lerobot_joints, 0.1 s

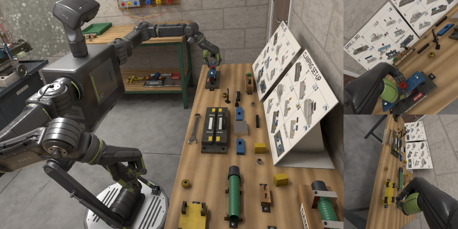R joints 83 86 -62 95 110 -74 -65, 452 -449 201, 35 -20 -91, 40 91 -4, 0, tips 14 37 123, 19 48 125, 6 44 68, -10 41 60, -22 40 55. L joints 86 95 -83 100 86 -55 9, 436 513 104, 2 -1 -100, -100 -2 -2, 20, tips 14 -29 124, 24 -63 126, 6 -64 125, -10 -43 56, -22 -42 51. Torso joints 384. Base. Camera 748 -837 703, -34 77 -54, 94 33 -12
{"right_j1.pos": 82.7, "right_j2.pos": 86.1, "right_j3.pos": -61.9, "right_j4.pos": 94.9, "right_j5.pos": 110.0, "right_j6.pos": -74.1, "right_j7.pos": -64.9, "right_grip.pos": 0, "right_thumb_x.pos": 13.6, "right_thumb_y.pos": 37.4, "right_thumb_z.pos": 123.5, "right_index_x.pos": 18.7, "right_index_y.pos": 48.2, "right_index_z.pos": 124.7, "right_middle_x.pos": 6.1, "right_middle_y.pos": 43.8, "right_middle_z.pos": 68.1, "right_ring_x.pos": -9.8, "right_ring_y.pos": 41.4, "right_ring_z.pos": 60.3, "right_little_x.pos": -21.8, "right_little_y.pos": 39.6, "right_little_z.pos": 54.8, "left_j1.pos": 86.0, "left_j2.pos": 94.8, "left_j3.pos": -83.4, "left_j4.pos": 100.4, "left_j5.pos": 86.4, "left_j6.pos": -54.7, "left_j7.pos": 8.6, "left_grip.pos": 21, "left_thumb_x.pos": 14.5, "left_thumb_y.pos": -28.7, "left_thumb_z.pos": 124.1, "left_index_x.pos": 24.0, "left_index_y.pos": -63.4, "left_index_z.pos": 125.9, "left_middle_x.pos": 5.6, "left_middle_y.pos": -64.1, "left_middle_z.pos": 124.7, "left_ring_x.pos": -9.9, "left_ring_y.pos": -43.3, "left_ring_z.pos": 55.6, "left_little_x.pos": -21.7, "left_little_y.pos": -41.8, "left_little_z.pos": 50.5, "t1.pos": 383.6, "forward.pos": 0.0, "left.pos": 0.0, "turn_left.pos": 0.0}

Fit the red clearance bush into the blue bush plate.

{"right_j1.pos": 82.8, "right_j2.pos": 86.1, "right_j3.pos": -61.9, "right_j4.pos": 94.9, "right_j5.pos": 110.0, "right_j6.pos": -74.1, "right_j7.pos": -64.9, "right_grip.pos": 0, "right_thumb_x.pos": 14.6, "right_thumb_y.pos": 39.5, "right_thumb_z.pos": 122.5, "right_index_x.pos": 18.3, "right_index_y.pos": 50.2, "right_index_z.pos": 124.7, "right_middle_x.pos": 6.1, "right_middle_y.pos": 43.8, "right_middle_z.pos": 68.0, "right_ring_x.pos": -10.0, "right_ring_y.pos": 41.6, "right_ring_z.pos": 60.5, "right_little_x.pos": -21.0, "right_little_y.pos": 40.1, "right_little_z.pos": 55.5, "left_j1.pos": 86.3, "left_j2.pos": 95.8, "left_j3.pos": -82.8, "left_j4.pos": 102.0, "left_j5.pos": 85.3, "left_j6.pos": -54.2, "left_j7.pos": 9.3, "left_grip.pos": 23, "left_thumb_x.pos": 14.6, "left_thumb_y.pos": -27.3, "left_thumb_z.pos": 124.1, "left_index_x.pos": 24.0, "left_index_y.pos": -65.8, "left_index_z.pos": 125.9, "left_middle_x.pos": 5.5, "left_middle_y.pos": -65.5, "left_middle_z.pos": 124.9, "left_ring_x.pos": -10.3, "left_ring_y.pos": -42.9, "left_ring_z.pos": 55.7, "left_little_x.pos": -21.0, "left_little_y.pos": -41.0, "left_little_z.pos": 51.1, "t1.pos": 383.6, "forward.pos": 0.1, "left.pos": 0.1, "turn_left.pos": 0.0}
